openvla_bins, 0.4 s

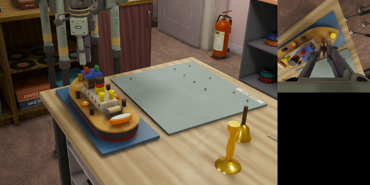R -188 -116 1173, 0 89 46, 3 -46 89, 15. Base. Camera 587, 0 -89 -46

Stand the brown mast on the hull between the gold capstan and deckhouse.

127 133 130 128 128 128 19 128 128 128
